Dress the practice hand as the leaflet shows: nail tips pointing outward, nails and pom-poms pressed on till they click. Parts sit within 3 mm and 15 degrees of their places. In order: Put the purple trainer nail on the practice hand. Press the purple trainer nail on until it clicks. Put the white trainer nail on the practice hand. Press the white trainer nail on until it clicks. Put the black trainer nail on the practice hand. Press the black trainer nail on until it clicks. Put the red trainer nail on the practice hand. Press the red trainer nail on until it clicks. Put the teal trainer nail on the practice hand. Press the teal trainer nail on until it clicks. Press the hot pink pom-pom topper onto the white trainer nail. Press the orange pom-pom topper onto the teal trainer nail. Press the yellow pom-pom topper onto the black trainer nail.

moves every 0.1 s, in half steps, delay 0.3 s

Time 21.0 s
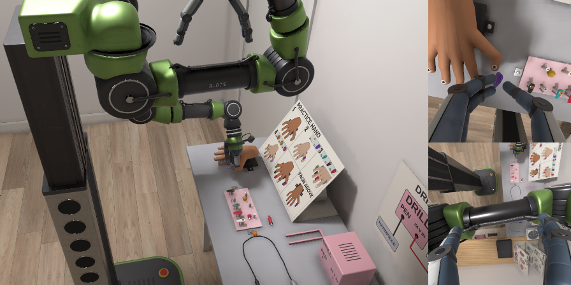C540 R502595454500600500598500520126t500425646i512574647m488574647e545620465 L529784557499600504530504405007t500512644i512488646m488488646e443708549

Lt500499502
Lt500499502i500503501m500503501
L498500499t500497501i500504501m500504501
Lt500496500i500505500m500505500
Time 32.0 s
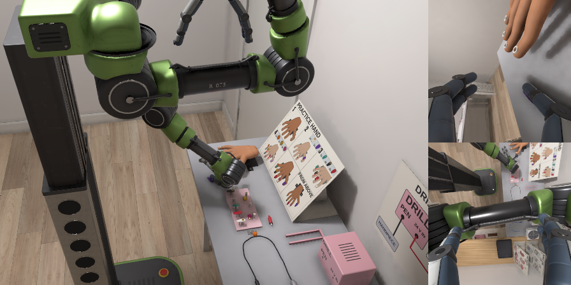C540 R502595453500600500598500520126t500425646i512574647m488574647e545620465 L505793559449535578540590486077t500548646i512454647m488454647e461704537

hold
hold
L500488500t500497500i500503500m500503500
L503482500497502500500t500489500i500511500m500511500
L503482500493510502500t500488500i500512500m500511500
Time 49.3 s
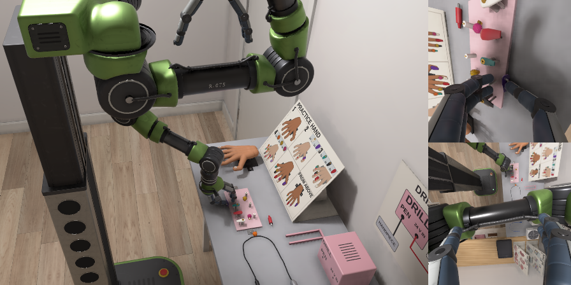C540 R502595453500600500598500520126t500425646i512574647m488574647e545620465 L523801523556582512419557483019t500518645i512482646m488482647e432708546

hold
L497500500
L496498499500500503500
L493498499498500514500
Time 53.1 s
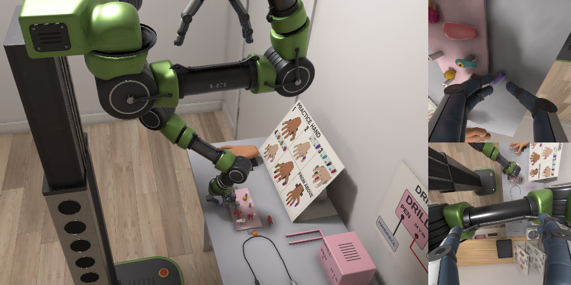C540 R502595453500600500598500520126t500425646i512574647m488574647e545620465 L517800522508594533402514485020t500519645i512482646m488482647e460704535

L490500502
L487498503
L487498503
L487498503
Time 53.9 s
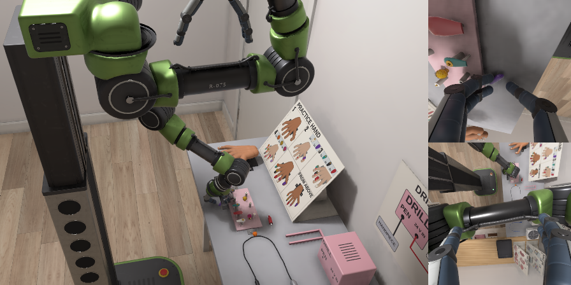C540 R502595453500600500598500520126t500425646i512574647m488574647e545620465 L515801523508594534402513485020t500519645i512482646m488482647e458704535

L504476498
L503474500
L500480500
hold
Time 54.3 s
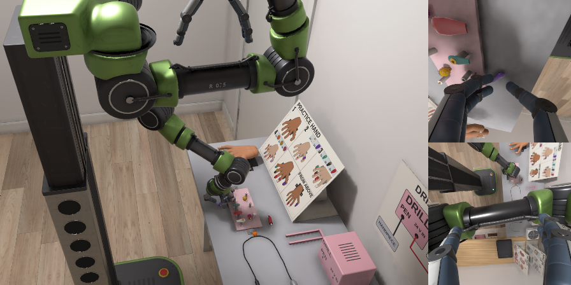C540 R502595453500600500598500520126t500425646i512574647m488574647e545620465 L515798522508594534402513485020t500519645i512482646m488482647e457705536

hold
hold
hold
hold
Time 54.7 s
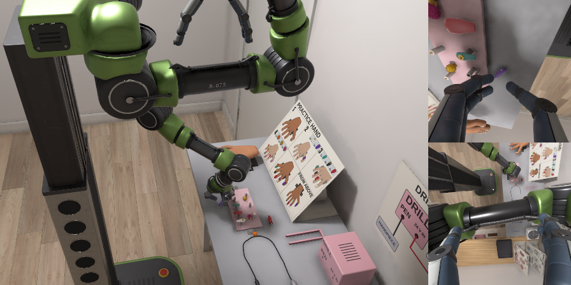C540 R502595453500600500598500520126t500425646i512574647m488574647e545620465 L516796522508594534402513485020t500519645i512482646m488482647e456705536

hold
L497500503494494501500
L496502507487490500500
L493502512482484500500
L490504515476478501500
L492504516473476501500
L492504516470474501500
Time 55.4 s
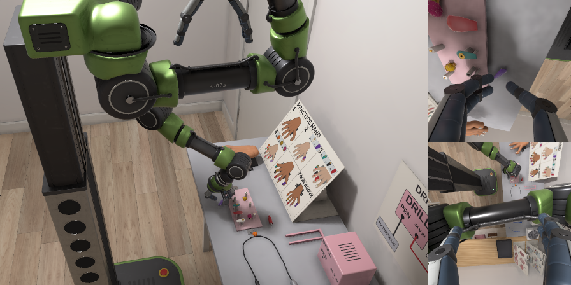C540 R502595453500600500598500520126t500425646i512574647m488574647e545620465 L515796523506596529403512479020t500519645i512482646m488482647e455705538

L492504516470474501500
L490504515473476501500
L493504512476480501500
L494504511482484500500
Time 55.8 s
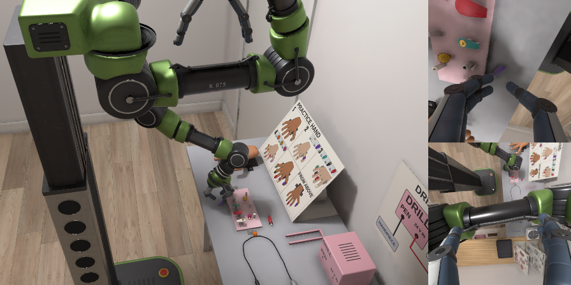C540 R502595453500600500598500520126t500425646i512574647m488574647e545620465 L514797525502599515407507465020t500519645i512482646m488482647e452706541

L495508506
L497512503
L497514500
L500510500500500500500
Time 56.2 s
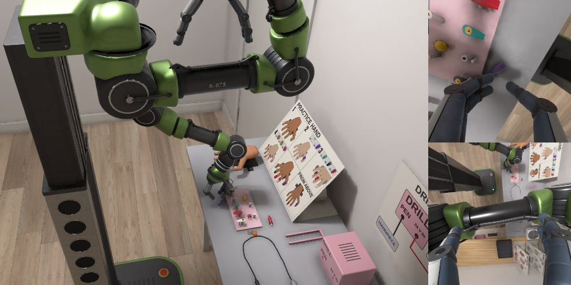C540 R502595453500600500598500520126t500425646i512574647m488574647e545620465 L513798527501600501412501453020t500519645i512482646m488482647e450707544

L497506500
L497504500
L497504500
hold
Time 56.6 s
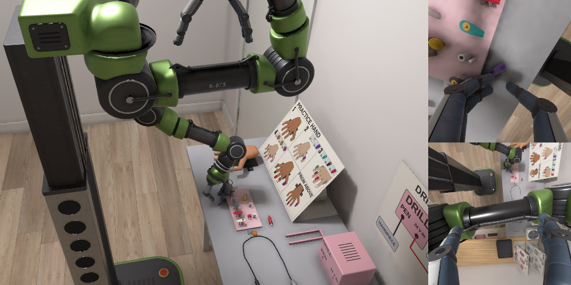C540 R502595453500600500598500520126t500425646i512574647m488574647e545620465 L513801527500600500412500453020t500519645i512482646m488482647e451707544

L498502499
L500502497
L501502498
L500502500
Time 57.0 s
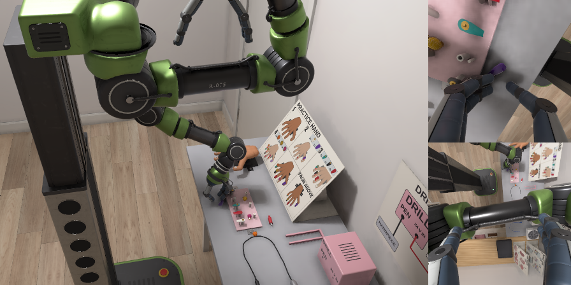C540 R502595453500600500598500520126t500425646i512574647m488574647e545620465 L513801527500600500412500453020t500519645i512482646m488482647e451707544

hold
hold
L498498499
L498496499
L498490499i500499501
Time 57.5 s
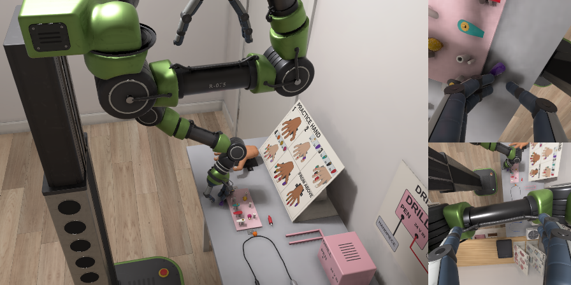C540 R502595453500600500598500520126t500425646i512574647m488574647e545620465 L513802527500600500412500453020t500519645i512482646m488482647e452706544

L497486500i500500501
L497486500
hold
hold
hold
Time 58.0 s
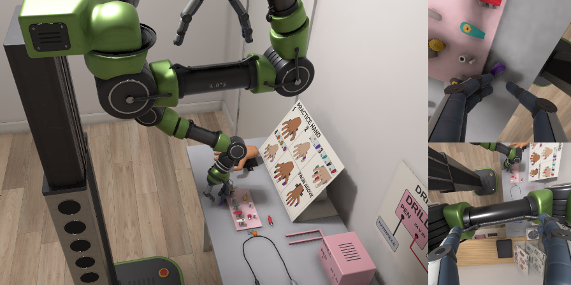C540 R502595453500600500598500520126t500425646i512574647m488574647e545620465 L513800527500600500412500453020t500519645i512482647m488482647e451707544

L501490498503504500500
L502482494506508499500
L503482490511518499500
L505488488517526498500
L507492485523530498500
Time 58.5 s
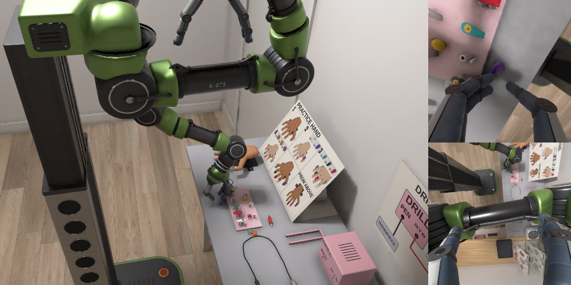C540 R502595453500600500598500520126t500425646i512574647m488574647e545620465 L513799527500600501412500453020t500519645i512482647m488482647e451707544

L507492482523532498500
L508492481523534498500
L508494484523532498500
L506496487520528498500
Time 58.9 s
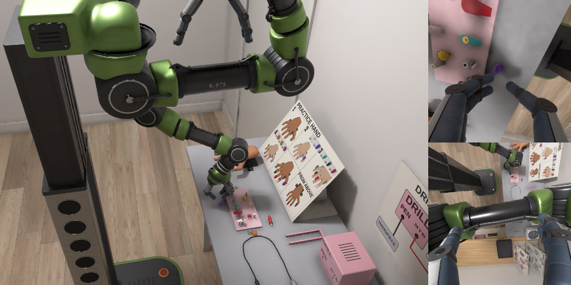C540 R502595453500600500598500520126t500425646i512574647m488574647e545620465 L514797525502600510406505466020t500519645i512482647m488482647e452706542

L505496488514520499500
L501496493508512499500
hold
hold
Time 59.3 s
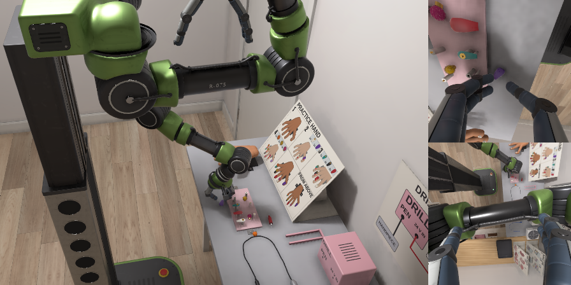C540 R502595453500600500598500520126t500425646i512574647m488574647e545620465 L516796523506597522402509485020t500519645i512482647m488482647e455706539

hold
hold
hold
hold
L497500500496508502500
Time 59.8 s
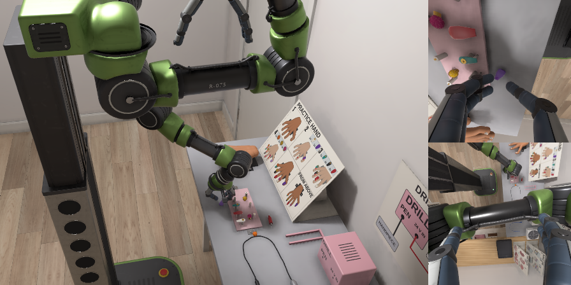C540 R502595453500600500598500520126t500425646i512574647m488574647e545620465 L517796522507596526401510491020t500519645i512482647m488482647e456705537

L497500500490516502500
L497500500483524504500
L497498500479530506500
L497498500476534506500
L498498499476534506500
L498500499476534506500
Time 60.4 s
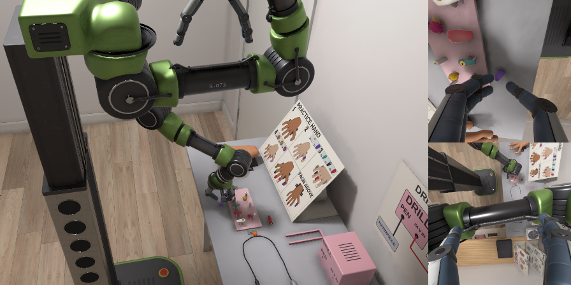C540 R502595453500600500598500520126t500425646i512574647m488574647e545620465 L517796522508598520400508498020t500519645i512482647m488482647e455705538

L497500500476534506500
L497500500476534506500
L497500500476536506500
L500500500478536505500
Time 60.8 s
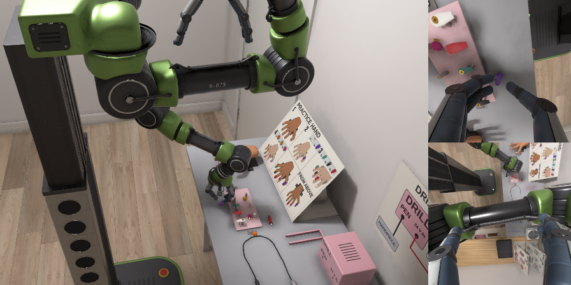C540 R502595453500600500598500520126t500425646i512574647m488574647e545620465 L516796521506600502402505520020t500519645i512482647m488482647e454706540

L500500500476534506500
L500500500476534506500
L500500500478534505500
L498500499481528505500
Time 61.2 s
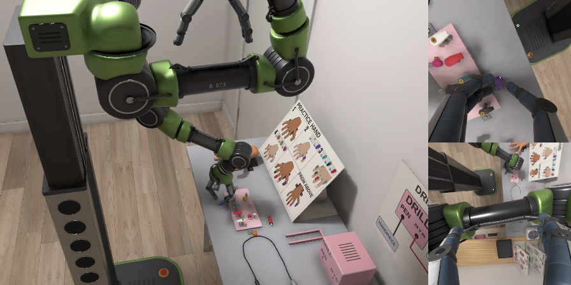C540 R502595453500600500598500520126t500425646i512574647m488574647e545620465 L516796521502599489408506538020t500519645i512482647m488482647e454706541

L498500499486522504500
hold
L497498500497506500500
hold
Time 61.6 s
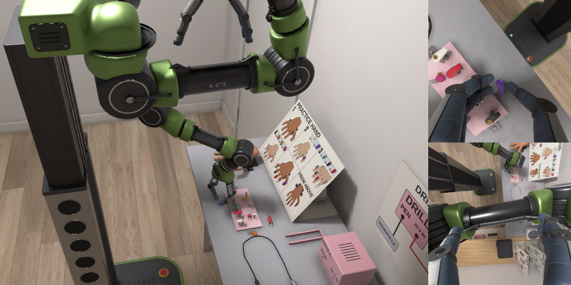C540 R502595453500600500598500520126t500425646i512574647m488574647e545620465 L516796520494596474418510556020t500519645i512482647m488482647e457705541

hold
hold
hold
hold
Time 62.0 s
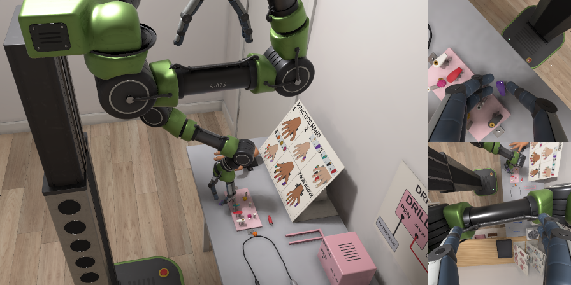C540 R502595453500600500598500520126t500425646i512574647m488574647e545620465 L516796520492596472420510559020t500519645i512482647m488482647e457705541

L498506499
L500514497497500500500
L500520497
L498522499
L497520500
L497518500
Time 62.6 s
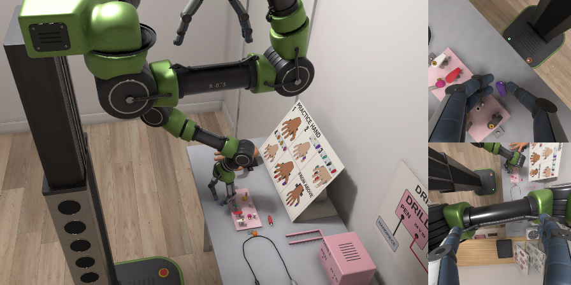C540 R502595453500600500598500520126t500425646i512574647m488574647e545620465 L516797520492596472420510559020t500519645i512482647m488482647e458705541

L497512500
L500508500
hold
L500504500
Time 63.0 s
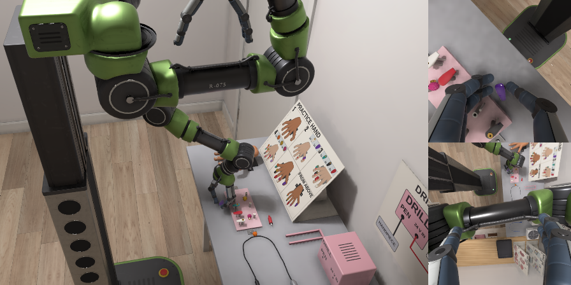C540 R502595453500600500598500520126t500425646i512574647m488574647e545620465 L516801520492595471420511559020t500519645i512482647m488482647e460704541

hold
hold
Lt500500501
Lt500497501i500506500m500505500
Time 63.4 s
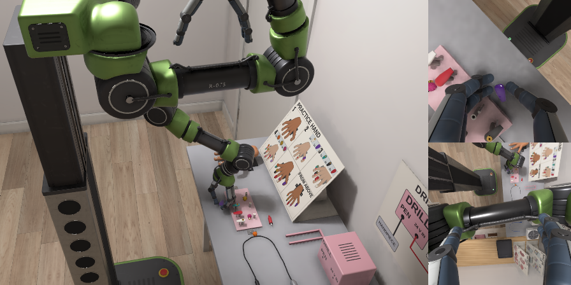C540 R502595453500600500598500520126t500425646i512574647m488574647e545620465 L516802520492595471420511559020t500519645i512482647m488482647e461704540

Lt500496501
Lt500495500i500507499m500505500
Lt500495500i500507499m500506500
Lt500495500i500506500
Lt500501500i500505500m500500499
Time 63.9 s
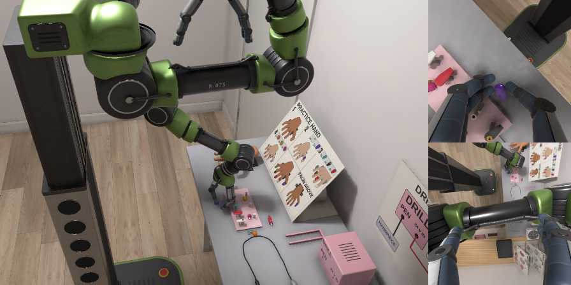C540 R502595453500600500598500520126t500425646i512574647m488574647e545620465 L516802520491595471420510559013t500516646i512487647m488486647e462704540

Lt500499500i500502500m500502500
Lt500496499i500501499m500504499
Lt500497499
L494500501
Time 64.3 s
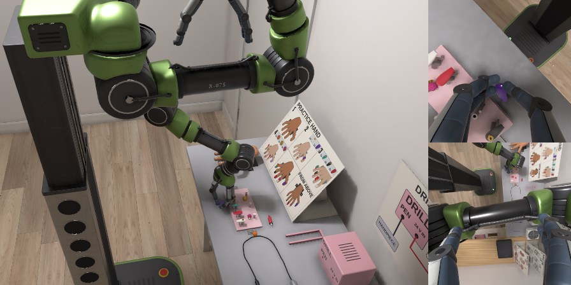C540 R502595453500600500598500520126t500425646i512574647m488574647e545620465 L517802520492595471420511559007t500514646i512492647m488487647e462704540

L494498501
L497492500
L497486500
L497478500
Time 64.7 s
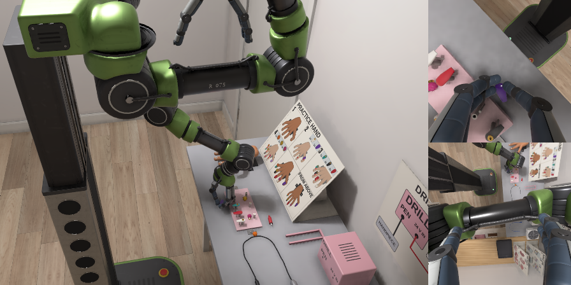C540 R502595453500600500598500520126t500425646i512574647m488574647e545620465 L517802520492595471420511559006t500514645i512494646m488487647e461704540

L497474500t500498500
L497470500
L497470500t500497501i500502501m500504500
L497476500t500497501
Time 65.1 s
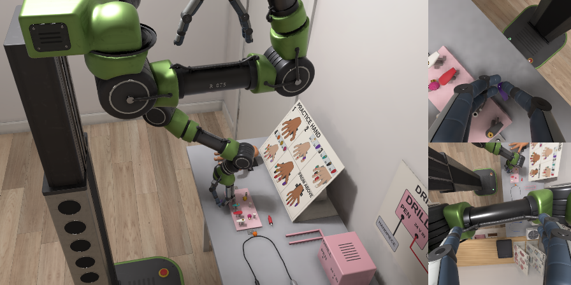C540 R502595453500600500598500520126t500425646i512574647m488574647e545620465 L516800520492595471420511559002t500512645i512494646m488491646e460704541

Lt500496500m500504500
Lt500499500m500501500
Lt500498499i500503499m500502500
Lt500498499m500502499
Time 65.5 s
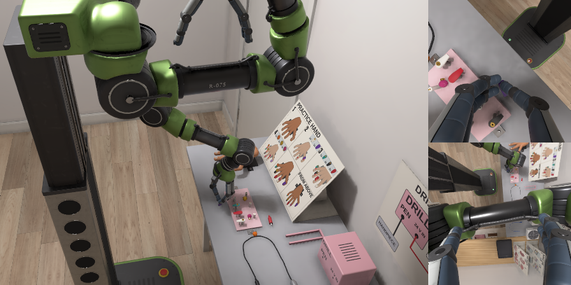C540 R502595453500600500598500520126t500425646i512574647m488574647e545620465 L516795520492595471420511559000t500509645i512494647m488493646e457705541

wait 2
L497500500504494498500t500503500i500497500m500496500
L497500503511486496500t500510501i500488500m500488501
L496500505517476496500t500515501i500484500m500484501
L495500506521470494500t500513500i500485500m500486500
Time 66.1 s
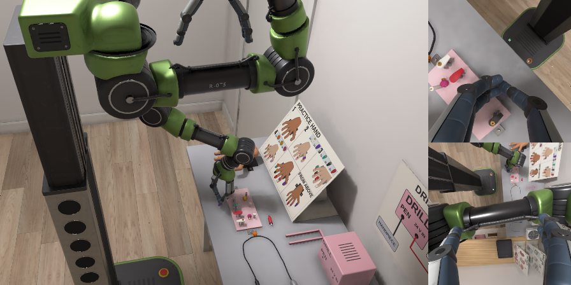C540 R502595453500600500598500520126t500425646i512574647m488574647e545620465 L516795520492595471420511559000t500507645i512496647m488496646e457705541

L495500506522468492500m500492500
L495502506525468492500t500503500m500496500
L495502506525466492500
L495502506525466492500
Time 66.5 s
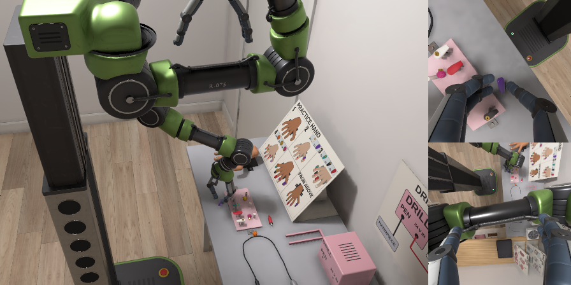C540 R502595453500600500598500520126t500425646i512574647m488574647e545620465 L516795521498598481412508548022t500521645i512481646m488481646e455706541

L495502506524466494500
L495502506524466494500
L495502506524466494500
L496502505523466491500
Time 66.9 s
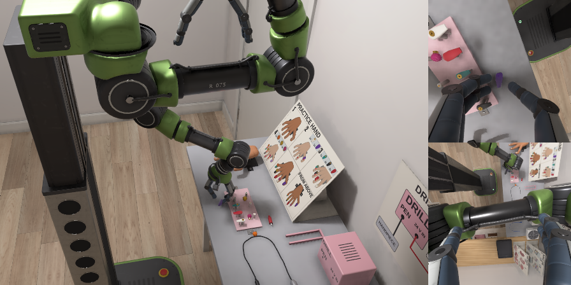C540 R502595453500600500598500520126t500425646i512574647m488574647e545620465 L516796523505600496405506530027t500523646i512479647m488479646e452706541

L496502505523468491500
L498502506525468492500
L498502506524468494500
L498502506522468492500
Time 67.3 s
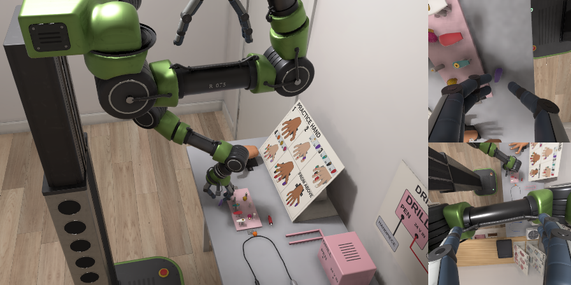C540 R502595453500600500598500520126t500425646i512574647m488574647e545620465 L515796524509599515401508508027t500523646i512479647m488479646e452706540

L495502506518472494500
L496502505515478494500
hold
L497500500504494498500
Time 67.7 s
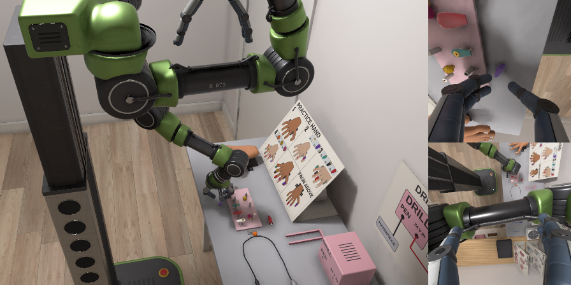C540 R502595453500600500598500520126t500425646i512574647m488574647e545620465 L515797525509595528401512492027t500523646i512479647m488479646e453706539

hold
hold
hold
hold
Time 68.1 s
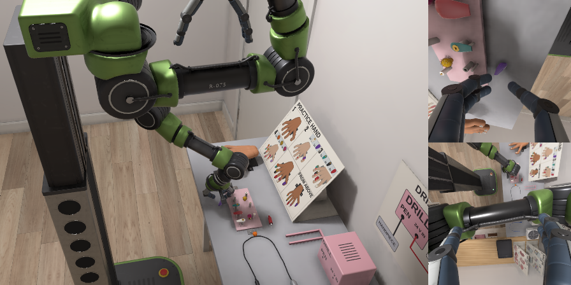C540 R502595453500600500598500520126t500425646i512574647m488574647e545620465 L515797526508594534402514485027t500523646i512479647m488479646e454706538

hold
L500506500
L500516500
L500522500
L499522502
L497518500
L497512500
